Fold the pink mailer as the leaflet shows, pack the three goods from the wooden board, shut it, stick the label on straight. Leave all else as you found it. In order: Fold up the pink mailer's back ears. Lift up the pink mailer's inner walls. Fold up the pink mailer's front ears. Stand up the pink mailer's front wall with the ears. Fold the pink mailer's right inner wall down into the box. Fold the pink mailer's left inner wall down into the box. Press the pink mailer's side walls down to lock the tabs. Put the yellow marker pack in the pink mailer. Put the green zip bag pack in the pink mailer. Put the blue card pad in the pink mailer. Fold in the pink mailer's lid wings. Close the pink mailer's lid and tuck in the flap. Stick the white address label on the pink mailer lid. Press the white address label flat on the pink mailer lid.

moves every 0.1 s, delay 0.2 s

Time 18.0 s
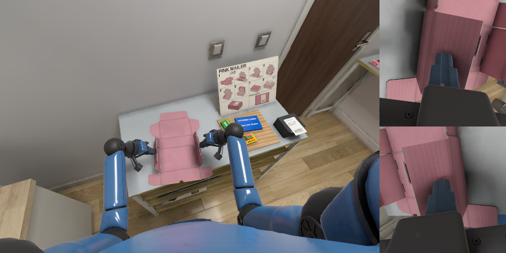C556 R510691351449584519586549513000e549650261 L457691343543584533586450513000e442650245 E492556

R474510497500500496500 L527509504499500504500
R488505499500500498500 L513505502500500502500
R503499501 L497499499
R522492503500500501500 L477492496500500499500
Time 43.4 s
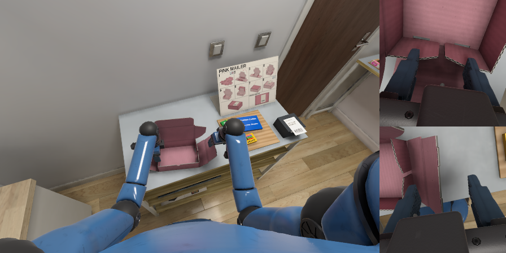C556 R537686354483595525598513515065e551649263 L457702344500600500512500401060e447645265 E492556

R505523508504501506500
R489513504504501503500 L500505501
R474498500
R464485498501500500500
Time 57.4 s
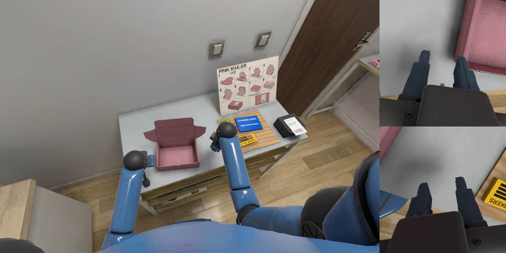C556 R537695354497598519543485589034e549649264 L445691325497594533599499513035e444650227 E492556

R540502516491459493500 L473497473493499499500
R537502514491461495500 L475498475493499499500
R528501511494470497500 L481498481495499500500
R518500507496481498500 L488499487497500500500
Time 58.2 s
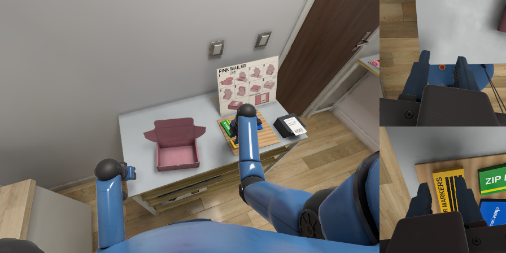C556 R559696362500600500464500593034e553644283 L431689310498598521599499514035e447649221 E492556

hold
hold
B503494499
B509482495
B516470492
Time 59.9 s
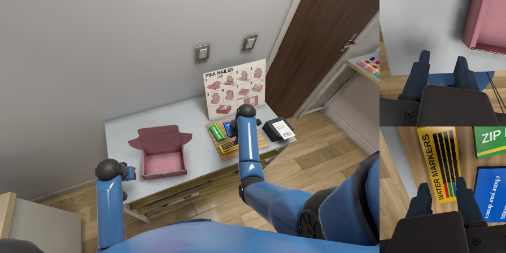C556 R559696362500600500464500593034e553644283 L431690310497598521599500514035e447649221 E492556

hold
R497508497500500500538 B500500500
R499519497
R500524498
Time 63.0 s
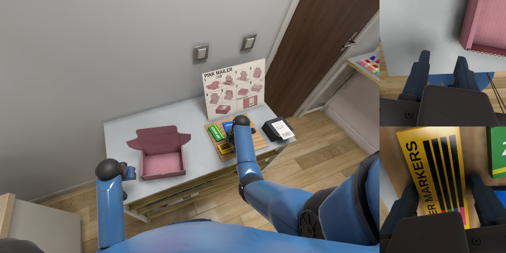C556 R559715363500600500464500593069e553644284 L430690310497598521599500514035e447649221 E492556

hold
R500499500500500500497
hold
R500500500500500500497
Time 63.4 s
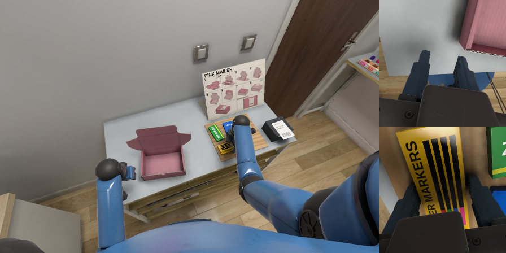C556 R559715363500600500464500593063e553644284 L430690310497598521599500514035e447649221 E492556

hold
R500500500500500500497
hold
R500499500500500500497
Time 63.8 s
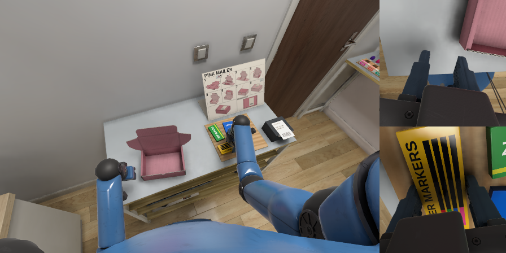C556 R559715363500600500464500593058e553643284 L430690310497598521599500514035e447649221 E492556

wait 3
R500497500
R500493499
R498487498
R496482498
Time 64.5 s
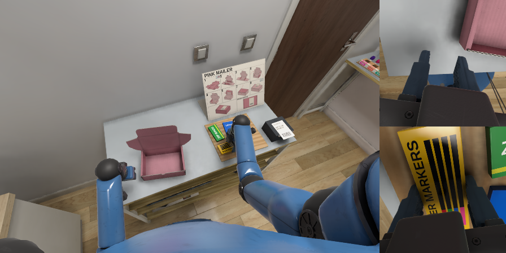C556 R559714363500600500464500593057e553644284 L430690310497598521599500514035e447649220 E492556

R489475495500501500500
R481470490500502500500
R470471484500503500500
R461476478500504500500
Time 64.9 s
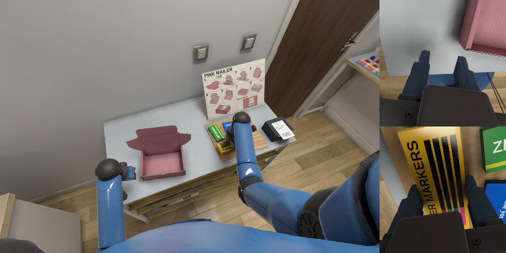C556 R555705361500600500465500594057e551645280 L430690310497598521599500514035e446649220 E492556

R453483474500506500500
R447490472500507500500
R445493472500507501500
R444495474499507501500
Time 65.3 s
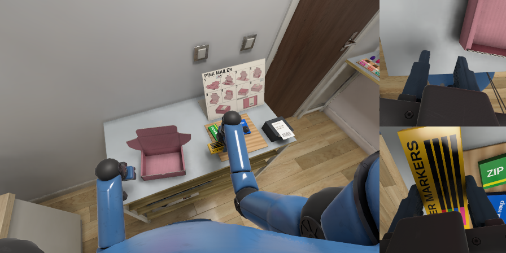C556 R537696351501600501472499596057e547648271 L430690310497598521599500514035e447649221 E492556

R443497480500506500500
R443499486500504500500
R442500491500502501500
R441501495501502501500
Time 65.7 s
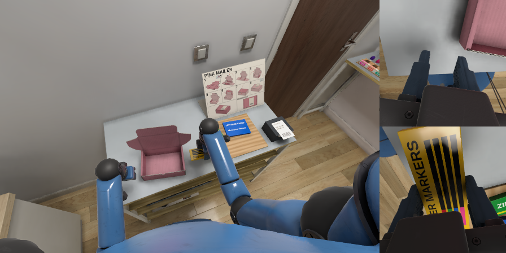C556 R512694341501600501481499598057e542648268 L430690310497598521599500514035e446649221 E492556

R440501497
R441501497501501501500
R443501497501501501500
R448500497501501501500
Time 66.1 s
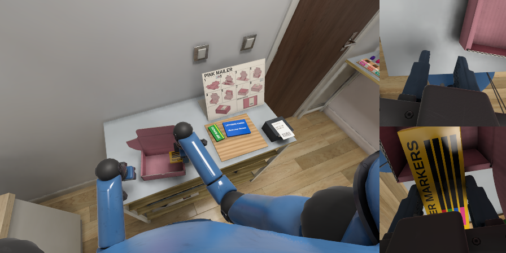C556 R486694338501600502484498599057e532645274 L430690310497598521599500514035e447649220 E492556

R461500498501501501500
R474500499
R487500499
hold
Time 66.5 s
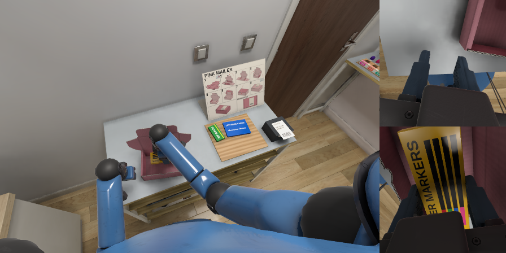C556 R468695337501600503485497599057e524641278 L431690310497598521599500514035e447649221 E492556

hold
hold
R500505501
R500513501
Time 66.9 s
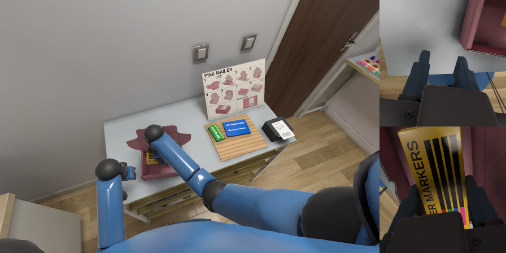C556 R464695337500600504485497599057e521641279 L430690310497598521599500514035e446649221 E492556

R500523500499500500500
R500531500
R500533500
R501530500499500500500
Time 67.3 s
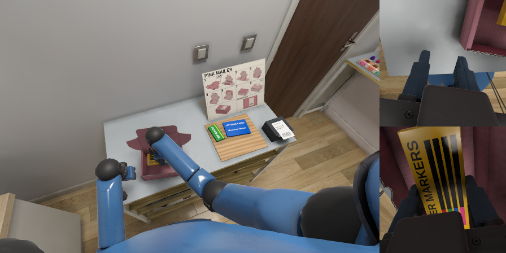C556 R465703337500600502485498599057e521640279 L431690310497598521599500514035e447649221 E492556

R501523499
R500516500499500500500
R499509500
R500504500
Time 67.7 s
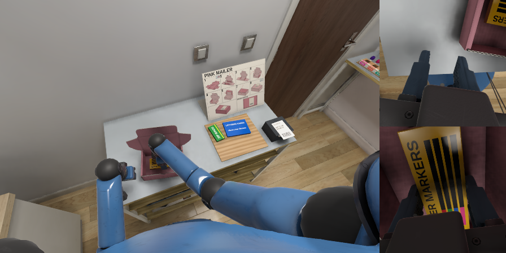C556 R465714337500600501485499599057e520639281 L430690310497598521599500514035e447649220 E492556

R500502500
hold
hold
hold
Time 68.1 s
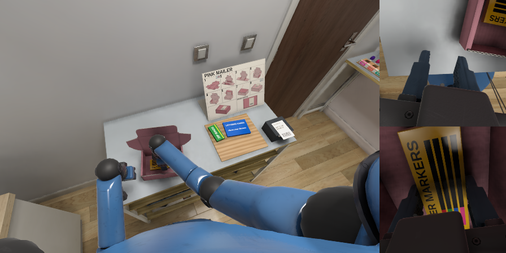C556 R464717337500600501485499599057e519638282 L430690310497598521599500514035e447649221 E492556

R501501500499500500514
hold
hold
hold
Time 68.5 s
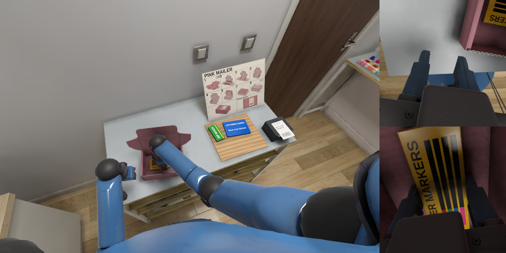C556 R464717337500600500485500599057e519638282 L430690310497598521599500514035e447649221 E492556

hold
hold
hold
hold
R500496499
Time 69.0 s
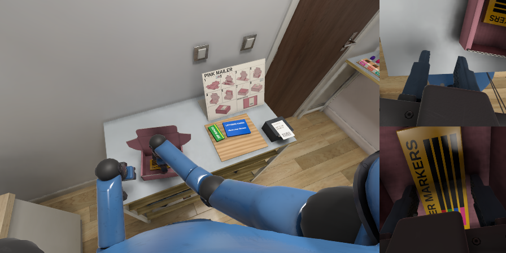C556 R465717337500600500485500599071e519638282 L430690310497598521599500514035e447649221 E492556

R500491499501500500500
R500480500
R500467500502500500500
R505460500
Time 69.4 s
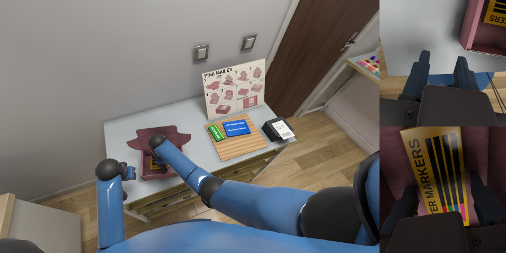C556 R465714337500600500485500599071e520639281 L431690310497598521599500514035e447649220 E492556

R514461499501500500500
R529469499501501500500
R547480499501502500500
R559489500500508500500
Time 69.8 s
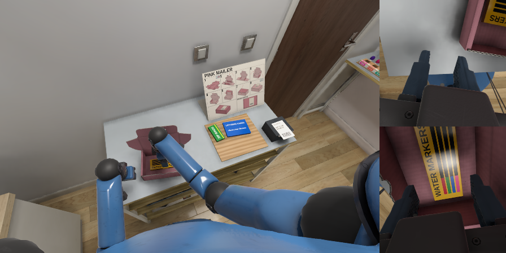C556 R471696337500600503486497599071e526643276 L431690310497598521599500514035e447649221 E492556

R564496500499517500500
R566500501499527500500
R567503501499535500500
R564504506499538500500
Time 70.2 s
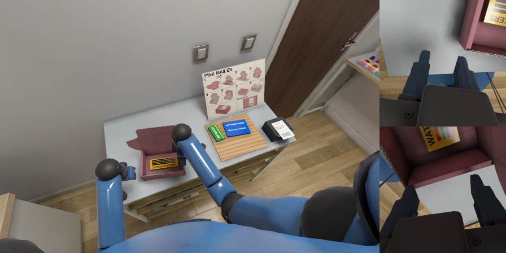C556 R498693337499600503510497599071e539648268 L430689310497598521599500514035e446649221 E492556

R558504513499537500500
R547504526499533499500
R536504542499527499500
R528503556500522500500
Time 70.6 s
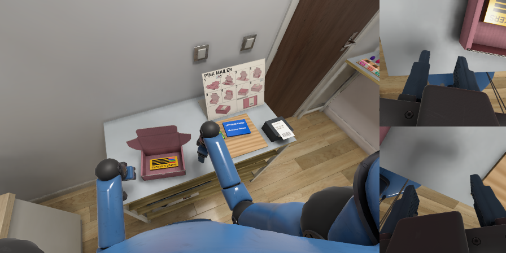C556 R521694341500600502556499583071e545649265 L430689310497598521599500514035e447649221 E492556

R523502561500519500500
R520502562500518499500
R518503560500517500500
R516508549500514500500
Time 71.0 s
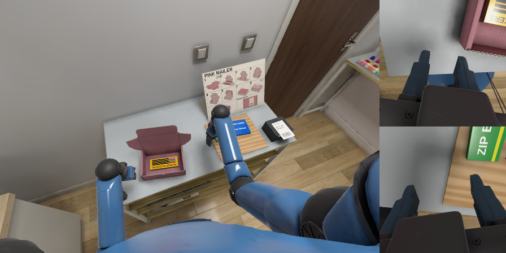C556 R534696368500600500582500558071e545641289 L431690309497598521599500514035e447649220 E492556

R512516534500510500500
R507520520501506500500
R502518509
R500513502
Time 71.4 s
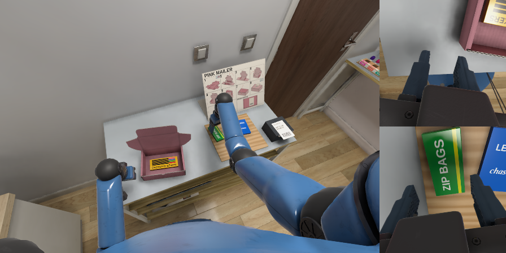C556 R539702384500600499590500544071e546631306 L430690309497598521599500514035e446649220 E492556

hold
hold
hold
hold
